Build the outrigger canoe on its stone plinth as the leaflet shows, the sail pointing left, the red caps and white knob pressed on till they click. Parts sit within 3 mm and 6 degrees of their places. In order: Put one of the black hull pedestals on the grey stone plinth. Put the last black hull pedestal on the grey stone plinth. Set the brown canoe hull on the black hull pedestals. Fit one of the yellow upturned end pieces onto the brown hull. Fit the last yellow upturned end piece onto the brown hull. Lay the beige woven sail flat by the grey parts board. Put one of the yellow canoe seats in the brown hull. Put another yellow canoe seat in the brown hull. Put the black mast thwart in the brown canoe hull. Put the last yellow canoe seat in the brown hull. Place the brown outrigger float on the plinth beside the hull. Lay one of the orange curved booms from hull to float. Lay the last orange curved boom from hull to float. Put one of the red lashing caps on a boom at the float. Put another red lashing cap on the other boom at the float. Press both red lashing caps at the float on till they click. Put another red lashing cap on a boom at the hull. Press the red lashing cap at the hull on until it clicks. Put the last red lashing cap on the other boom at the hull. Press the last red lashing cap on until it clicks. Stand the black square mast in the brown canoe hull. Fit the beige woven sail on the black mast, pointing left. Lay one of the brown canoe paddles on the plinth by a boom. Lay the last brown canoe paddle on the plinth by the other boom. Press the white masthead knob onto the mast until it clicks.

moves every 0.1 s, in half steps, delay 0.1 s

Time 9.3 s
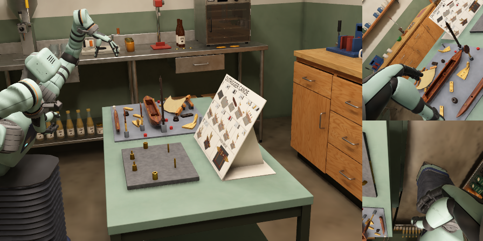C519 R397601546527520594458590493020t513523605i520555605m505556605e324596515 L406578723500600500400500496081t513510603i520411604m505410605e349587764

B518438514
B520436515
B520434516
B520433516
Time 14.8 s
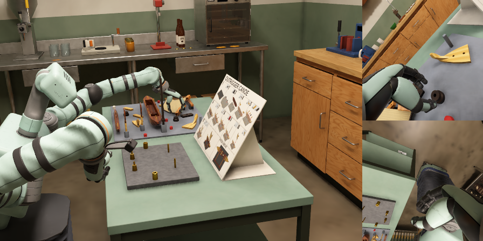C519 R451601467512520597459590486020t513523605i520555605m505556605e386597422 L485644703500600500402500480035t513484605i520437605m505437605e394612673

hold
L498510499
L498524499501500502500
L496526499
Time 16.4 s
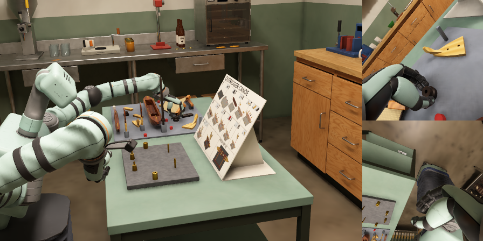C519 R451601467512520597459590486020t513523605i520555605m505556605e386597422 L485652703499600500402499480020t513477604i520445605m505443605e393614674

Lt500496500i500505500m500504500
Lt500501500i500500499m500505500
Lt500496499i500502499m500501500
Lt501491498i499504499m500501499
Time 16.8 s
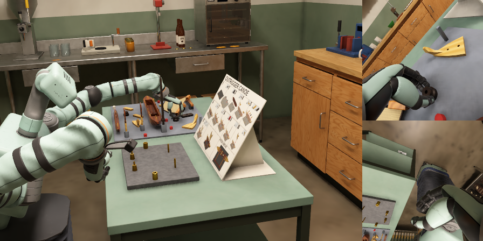C519 R451601467512520597459590486020t513523605i520555605m505556605e386597422 L485652703499600500402499480017t513477605i520447605m505447605e393614674

Lt501489497m500501499
Lt501492498
L498492499t500492498i499505499m500504499
L498486499
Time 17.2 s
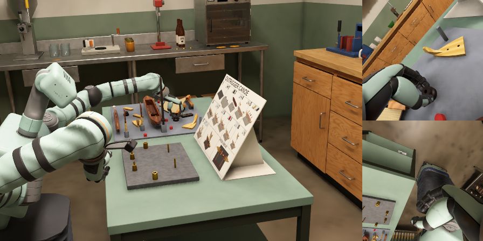C519 R451601467512520597459590486020t513523605i520555605m505556605e386597422 L485652703499600500402499480015t513474604i520447606m505446605e393614674

L496480499
L496474499
L498474499t501492498m500504498
L499478498
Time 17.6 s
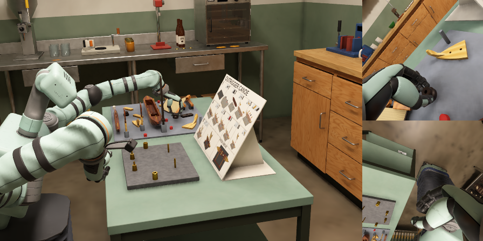C519 R451601467512520597459590486020t513523605i520555605m505556605e386597422 L485647703499600500402499480015t512474604i520448606m505446605e394613673

L499486498t502491497
hold
hold
Li499505498
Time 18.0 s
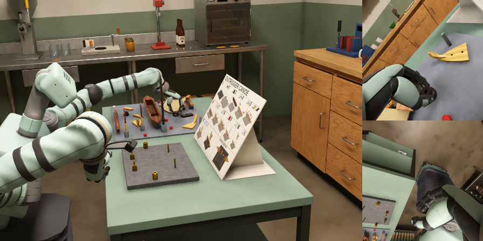C519 R451601467512520597459590486020t513523605i520555605m505556605e386597422 L485646703499600500402499480015t513474604i520448606m506446605e394612673

L496492499t501491498
L496474499t501492498
L499450496
L504424487498500499500t500493498i500504499e523472478
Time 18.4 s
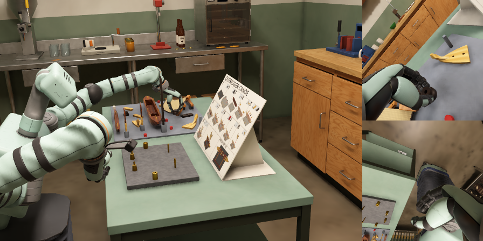C519 R451601467512520597459590486020t513523605i520555605m505556605e386597422 L485640703499600500402499480015t513475604i520448605m506447605e395611672

L508406479m500503499e532460470
Re506498500 L512402466
L519408451501500498500
L521418435t501493499i499503499
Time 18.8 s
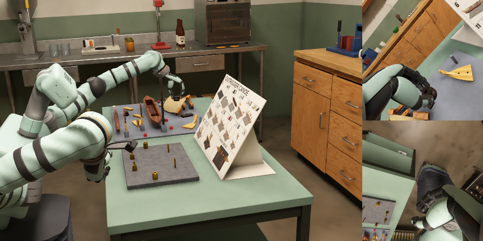C519 R451601467512520597459590486020t513523605i520555605m505556605e386596422 L488620696500600499402500480015t513475604i520448605m506446605e401600666

L523436423
L524448413498500499500
L521460406
L517468401
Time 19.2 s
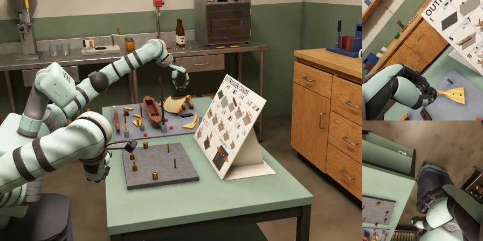C519 R451601467512520597459590486020t513523605i520555605m505556605e386596422 L493610680501600499402500479015t513475605i520448605m506446605e404596662

L514476398499500498500
L512484397
L509490398
L505494397
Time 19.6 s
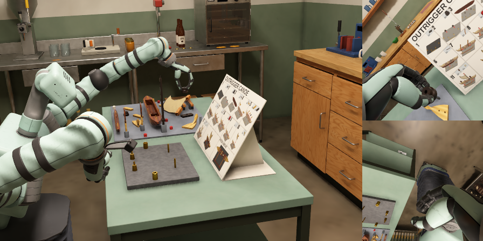C519 R451601467512520597459590486020t513523605i520555605m505556605e386596422 L497605657502600499402501479015t513475605i520448605m506446605e406593659

L504496395498500499500
L501496396496500499500
L497496397
L495498396e518486468
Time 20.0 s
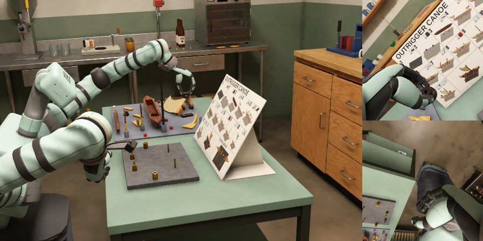C519 R451601467512520597459590486020t513523605i520555605m505556605e386596422 L499605634502600498402502479015t513475605i520448605m506446605e410591654

L493498396e517482463
L489500397499502498500
L486502398
L484506399498500499500
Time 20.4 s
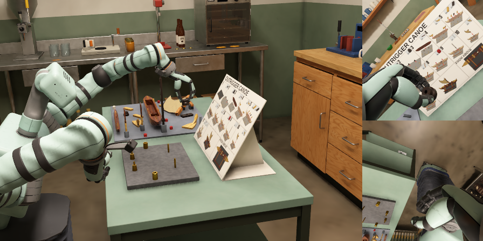C519 R451601467512520597459590486020t513523605i520555605m505556605e386596422 L498606610503600497402503480015t513475605i520448605m506446605e413587647

L480512398
L477518401498500499500
L473524407
L470538412498500499500
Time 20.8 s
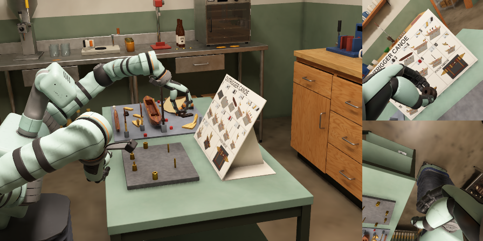C519 R451601467512520597459590486020t513523605i520555605m505556605e386596422 L494609588504600497402503479015t513475605i520448605m506446605e417584638

L469552420496500499500
L473568436
L477580451498502499500
L484578470
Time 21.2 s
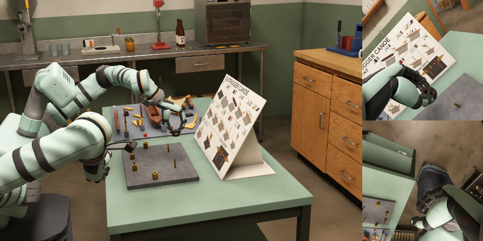C519 R451601467512520597459590486020t513523605i520555605m505556605e386596422 L488623571504600496402503479015t513475605i520448605m506446605e421584632

L489570486
L494552498t502493498
L496532501
L498514501
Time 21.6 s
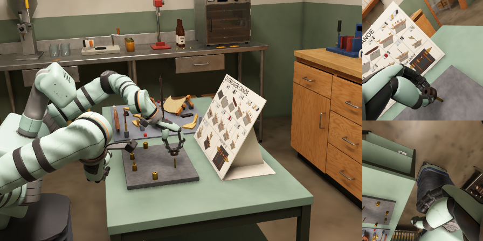C519 R451601467512520597459590486020t513523605i520555605m505556605e386596422 L487637568504600495402503480015t513475605i520448605m506447605e425590631

L498502501
hold
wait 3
L499496504
L498496506
